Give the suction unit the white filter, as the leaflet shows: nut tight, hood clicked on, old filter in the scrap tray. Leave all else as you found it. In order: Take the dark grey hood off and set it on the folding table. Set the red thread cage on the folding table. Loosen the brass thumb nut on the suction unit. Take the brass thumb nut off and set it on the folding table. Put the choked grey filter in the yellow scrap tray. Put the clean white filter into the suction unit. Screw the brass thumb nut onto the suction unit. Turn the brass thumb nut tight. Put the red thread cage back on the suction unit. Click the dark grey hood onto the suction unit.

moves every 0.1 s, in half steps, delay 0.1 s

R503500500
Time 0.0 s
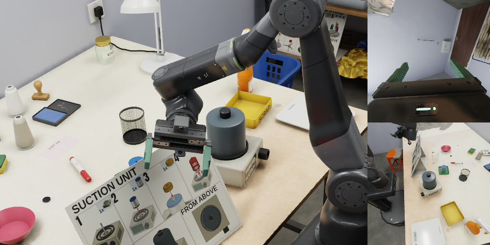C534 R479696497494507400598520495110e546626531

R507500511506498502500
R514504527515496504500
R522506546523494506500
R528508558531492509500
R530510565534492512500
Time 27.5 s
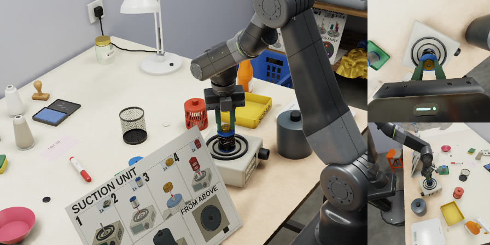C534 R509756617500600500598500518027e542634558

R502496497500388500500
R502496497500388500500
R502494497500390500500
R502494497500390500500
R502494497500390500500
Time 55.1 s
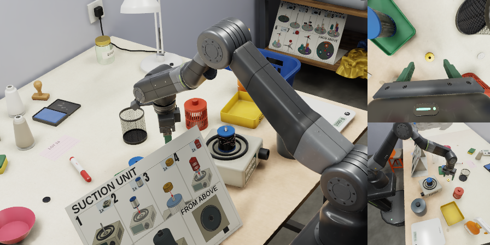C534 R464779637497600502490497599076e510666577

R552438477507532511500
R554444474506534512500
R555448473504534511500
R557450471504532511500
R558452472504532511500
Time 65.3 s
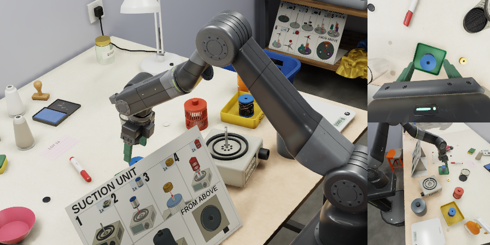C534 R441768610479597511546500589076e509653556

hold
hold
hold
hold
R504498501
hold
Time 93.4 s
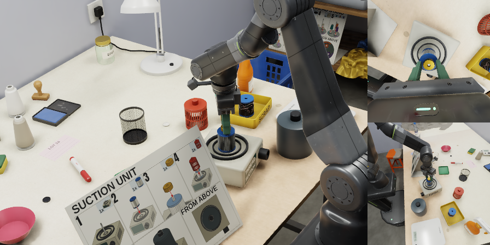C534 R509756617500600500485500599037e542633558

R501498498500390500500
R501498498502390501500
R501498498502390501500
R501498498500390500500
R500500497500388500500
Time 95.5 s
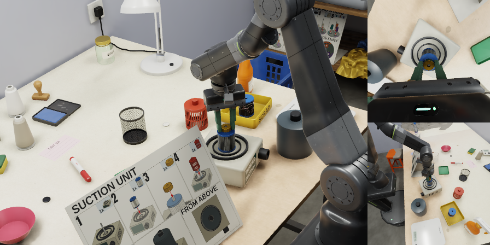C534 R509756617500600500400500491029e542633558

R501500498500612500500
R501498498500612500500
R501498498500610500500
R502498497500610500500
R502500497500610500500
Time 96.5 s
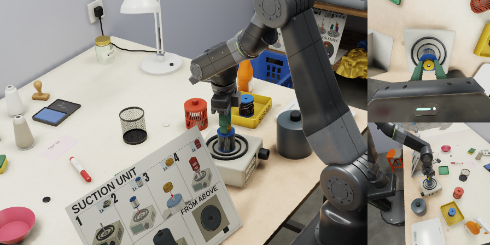C534 R509756617500600500541500591029e542634558

R502500497500612500500
R502500497500612500500
R502500497500610500500
R501498496500610500500
R501498496500612500500
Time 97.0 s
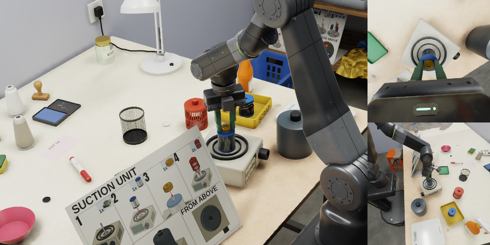C534 R509756617500600500599500511029e542634558

R501500496500612500500
R501500496500610500500
R501500496500610500500
R501500496500610500500
R501500496500610500500
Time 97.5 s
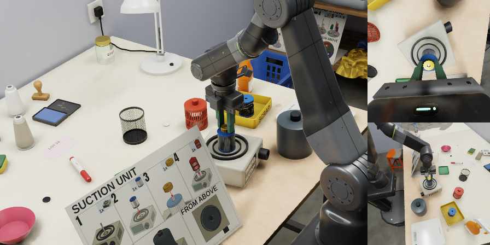C534 R509756617500600500560500420029e542634558

R501500496500612500500
R500500497500612500500
R500500497500610500500
R500500497500602500500
R500500497500564500500
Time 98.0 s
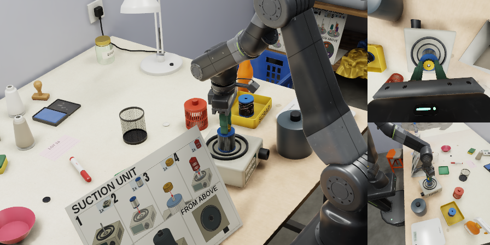C534 R509756617500600500462500408029e542634558

R500498497500524500500
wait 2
R500498497500498500510
R500498497500498500508
R500498497500500500500
hold
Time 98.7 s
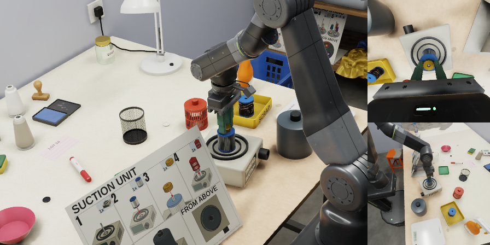C534 R509756617500600500445500417029e542634558

hold
hold
R503500500500492500500
R501500498500454500500
R501498498500412500500
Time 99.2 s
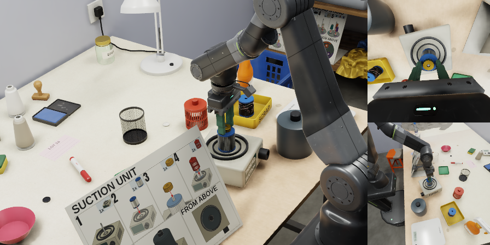C534 R509756617500600500450500413037e542634558

R501498498500392500500
R501498498500390500500
R501498498500390500500
R501498498500390500500
R501500498499388502500
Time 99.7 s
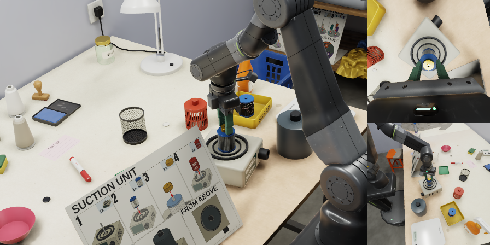C534 R509756617500600500546500411037e542634558

R501500498499388502500
R501498498500390500500
R501498498500390500500
R502498497500390500500
R501498498500390500500
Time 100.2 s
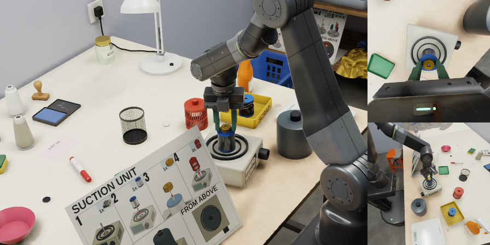C534 R509756617500600500600500495037e542634558

R501498498500388500500
R501500498500388500500
R501500498500390500500
R501498498500390500500
R501498498500390500500
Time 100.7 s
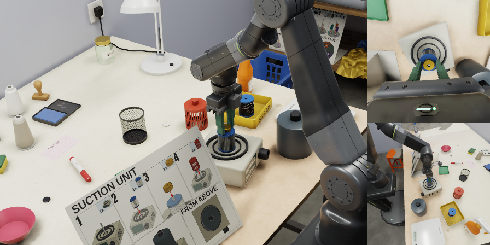C534 R509756617500600500555500584037e542634558

R501498498502390501500
R501498498502390501500
R501498498500390500500
R501500498500388500500
R501500498500388500500
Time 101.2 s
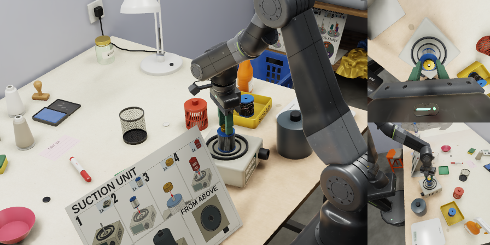C534 R509756617500600500456500590037e542634558

R501498498500390500500
R501498498500390500500
R501498498500390500500
R501498498500390500500
R501498498502390501500
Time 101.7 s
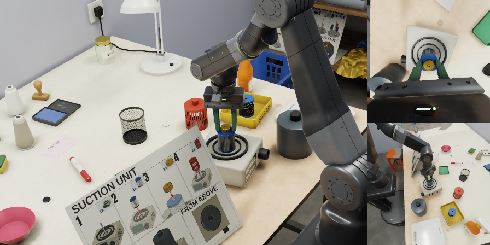C534 R509756617500600500400500496037e542634558

R501498498502396501500
R501498498500434500500
hold
hold
R502500497500500500463
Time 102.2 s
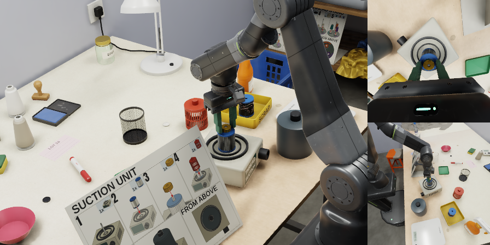C534 R509756617500600500414500449037e542634558

hold
R500498497
hold
R501498498500508500500
R501498498500546500500
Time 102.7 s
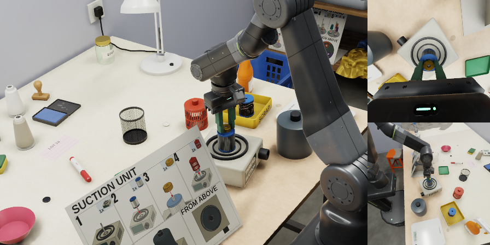C534 R509756617500600500414500449028e542634558

R501498498500588500500
R501498498500608500500
R501498498500610500500
R501498498500610500500
R501498498500612500500
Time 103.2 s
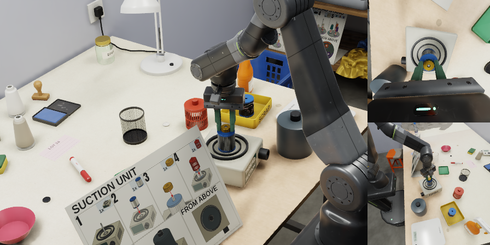C534 R509756617500600499405500531028e542634558

R501498498501612498500
R501498498501610498500
R502498497500610500500
R502498497500610500500
R502498497500612500500
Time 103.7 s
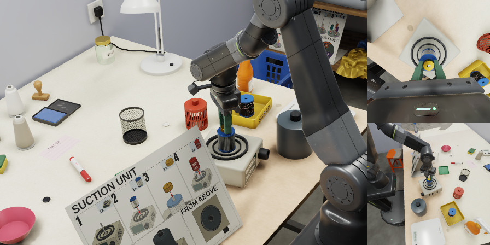C534 R509756617500600500479500598027e542634558

R502498497500612500500
R502498497500610500500
R502498497500610500500
R502498497500612500500
R502498497500612500500
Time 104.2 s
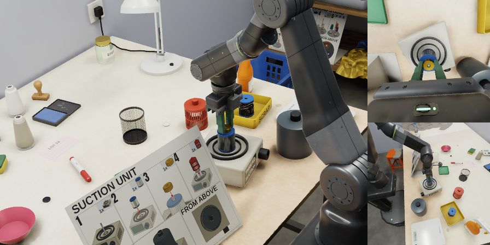C534 R509756617500600500574500567027e542634558

R502498497500610500500
R501498496500610500500
R501498496500612500500
R501498496500612500500
R501498496500610500500
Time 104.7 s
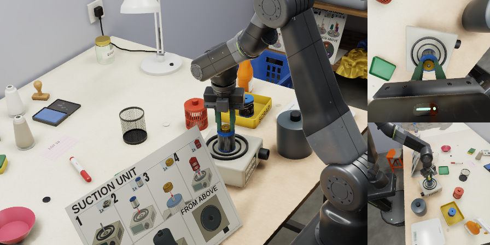C534 R509756617500600500595500470027e542634558

R501498496500610500500
R501498496500610500500
R501498496500610500500
R501498496500612500500
R500498497500612500500
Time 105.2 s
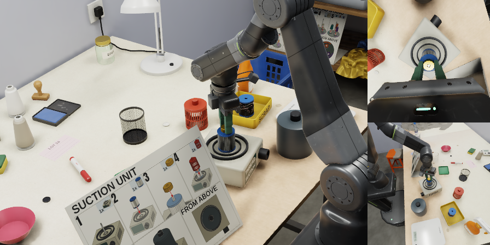C534 R509756617500600500512500401027e542634558

R500498497500610500500
R500498497500602500500
R500498497500564500500
R500498497500524500500
hold
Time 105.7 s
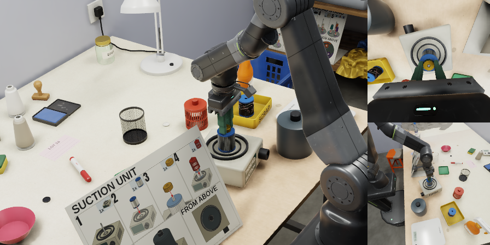C534 R509756617500600500445500416027e542634558

hold
R500498497500500500510
hold
hold
R501498498
R501498498500490500500
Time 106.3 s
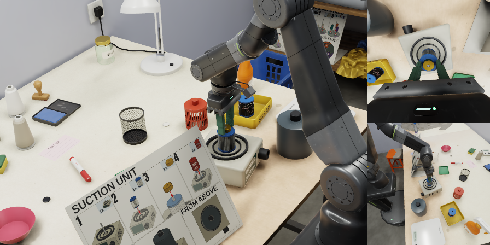C534 R509756617500600500444500417037e542634558

R501498498500452500500
R501498498500412500500
R501498498500394500500
R501498498500390500500
R501500498500390500500
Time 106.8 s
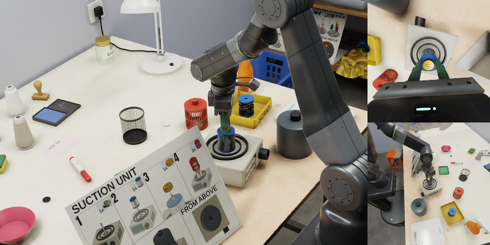C534 R509756617500600500506500400037e542634558

R501500498500390500500
R501498498500390500500
R501498498500390500500
R501498498500390500500
R501498498500390500500
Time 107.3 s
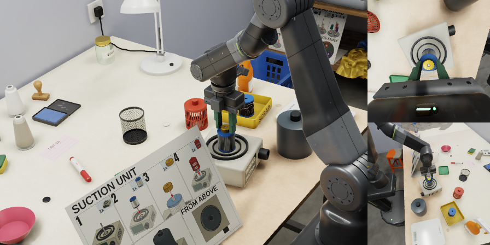C534 R509756617500600500589500455037e542634558

R501498498500390500500
R501500498500390500500
R501500498500388500500
R501498498500388500500
R501498498500390500500
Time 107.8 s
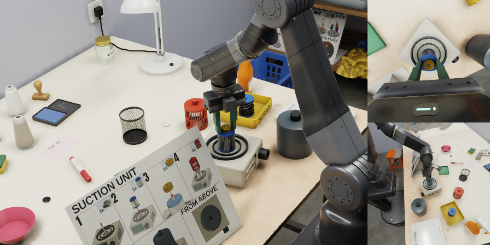C534 R509756617500600500589500545037e542634558

R501498498500390500500
R501498498500390500500
R501498498500390500500
R501498498500390500500
R501500498500390500500
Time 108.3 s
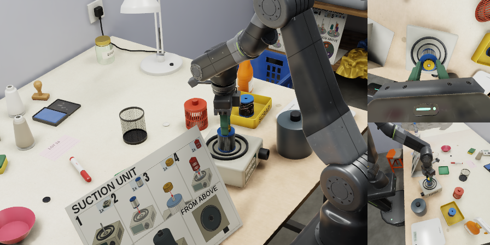C534 R509756617500600500496500600037e542634558

R502500497500390500500
R502498497502390501500
R501498498502390501500
R501498498500390500500
R501498498500388500500
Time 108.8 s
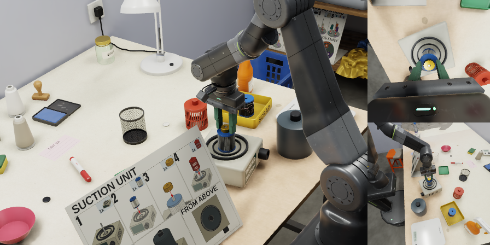C534 R509756617500600500417500556037e542634558

R501498498500396500500
R501498498500436500500
R501500498500478500500
hold
R501498498502500501463
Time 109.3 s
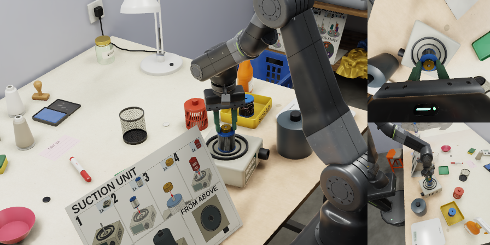C534 R509756617500600500401500489037e542634558

hold
hold
hold
hold
hold
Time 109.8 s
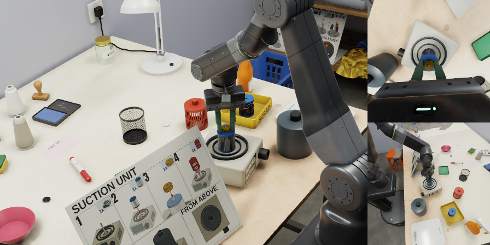C534 R509756617500600500401500489027e542634558

R501500498500508500500
R501500498500542500500
R501500498500578500500
R501500498500596500500
R501500498500598500500
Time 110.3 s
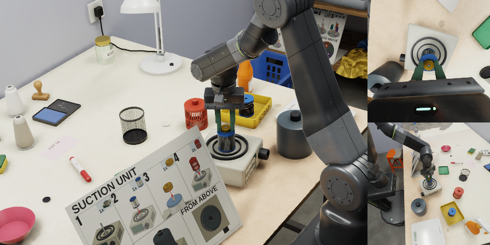C534 R509756617500600500402500520027e542634558

R501500498500598500500
R501500498500600500500
R502500497500600500500
R502500497500598500500
R502500497500598500500
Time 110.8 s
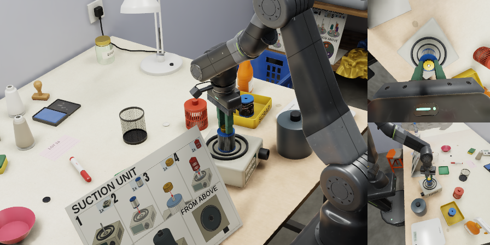C534 R509756617500600500457500590027e542634558

R502500497500600500500
R502500497500600500500
R502500497500592500500
R502500497500558500500
hold
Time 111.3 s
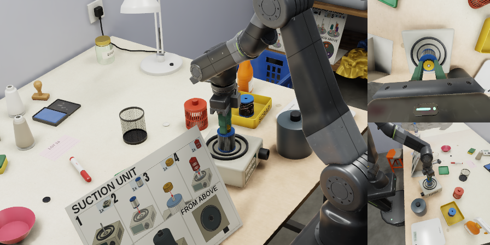C534 R509756617500600500545500589027e542634558

hold
R502500497500500500500
hold
R502500497500504500500
R502500497500534500500
R502500497500564500500
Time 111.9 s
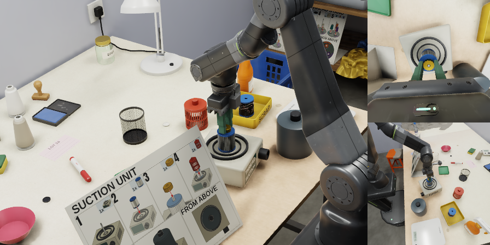C534 R509756617500600500555500584027e542634558

R502500497500578500500
R502498497500582500500
R501500496500584500500
R501500496500584500500
R501500496500586500500
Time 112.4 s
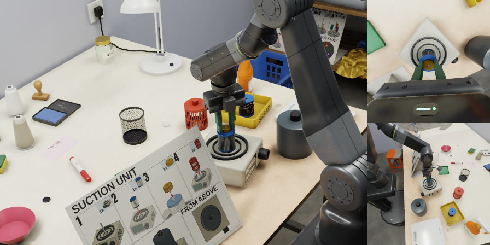C534 R509756617500600500595500530027e542634558

R501498498500586500500
R501498498500586500500
R501498498500580500500
R501498498502550501500
R501498498502518501500
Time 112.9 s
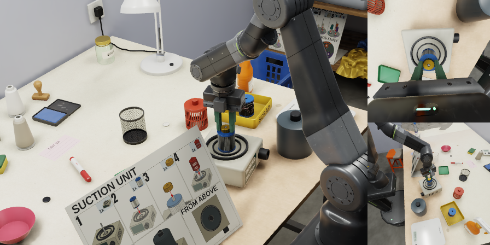C534 R509756617500600500589500455028e542634558

hold
hold
R501498498500528500500
R501498498500552500500
R501498498500562500500
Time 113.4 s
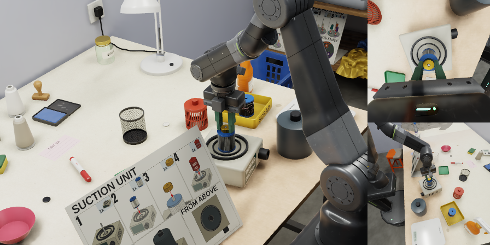C534 R509756617500600500583500444028e542634558

R501498498500564500500
R502500497500564500500
R502500497500558500500
R502500497500536500500
hold
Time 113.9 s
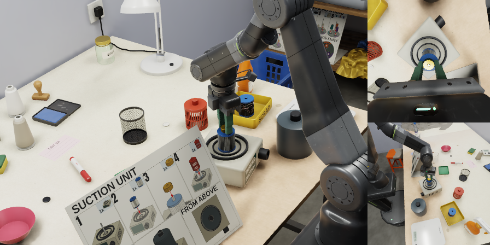C534 R509756617500600500540500408029e542634558

hold
R502498497500498500515
hold
hold
hold
hold
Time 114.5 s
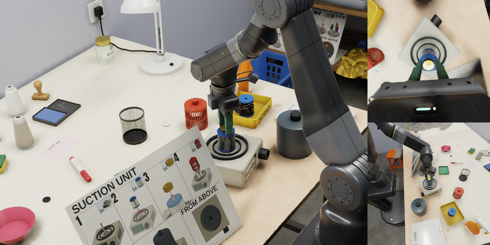C534 R509756617500600500534500406043e542634558

hold
R501496498500500500504
R501480498
R500462500500498500500
R498456506503484502500
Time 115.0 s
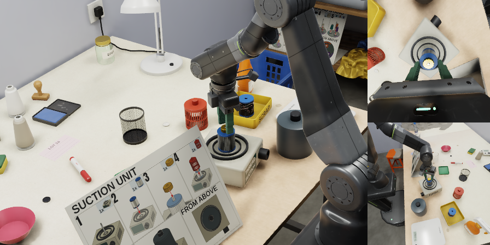C534 R509753617500600500534500406046e543633557

R495458516505472504500
R490466528505466504500
R487474538507464503500
R485484544507464503500
R484490546507464503500
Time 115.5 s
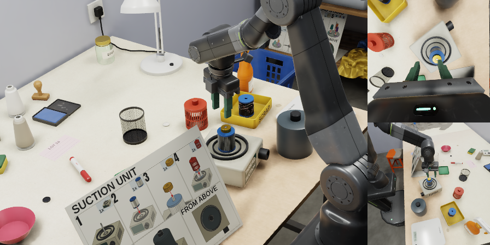C534 R506744624496600504559506419046e546631556

R483494547507464503500
R483494547509466502500
R484496546509466502500
R484498546509464502500
R484502546510464500500
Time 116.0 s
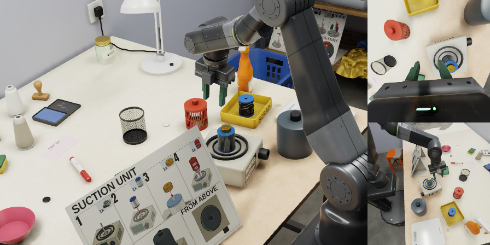C534 R501743637492599509582512444046e543635562

R484504546510466500500
R484504546510466500500
R484502546511466499500
R485504544511464499500
R483506543511464499500
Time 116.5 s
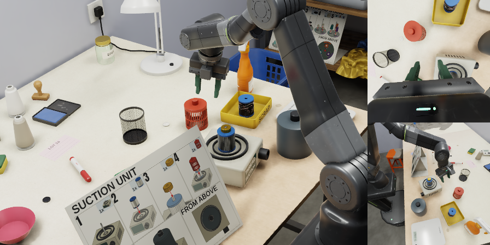C534 R496745650488598515596515475046e539640569

R483508543511466499500
R485508544511466499500
R485510544512466497500
R485512544512466497500
R485514542512466497500
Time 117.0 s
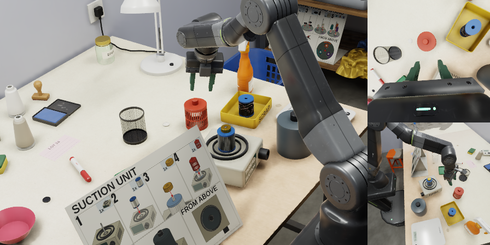C534 R491747663484597520599514509046e536646576

R486516540512466494500
R484516539512466494500
R486520537514466496500
R488526534514468496500
R490530528512468494500
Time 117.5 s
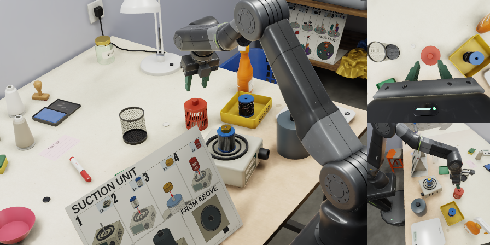C534 R487753674481595526591507542046e533653583

R493530518511472496500
R497522507510480498500
R500512500507490498500
R500502497503496500500
hold
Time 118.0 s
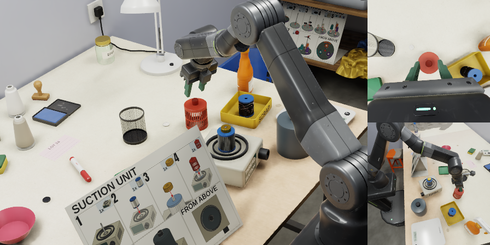C534 R486759677479593529581500558046e531657587

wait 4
R501496498
hold
hold
hold
R500520497
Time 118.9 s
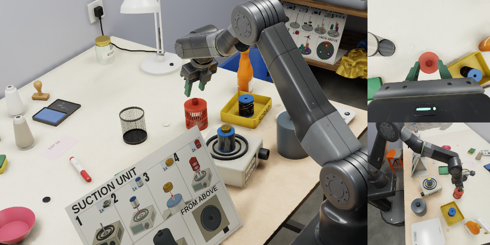C534 R486759677479593529581500558046e531657587

R500540497
R500544497
R501534496
R501518496
hold
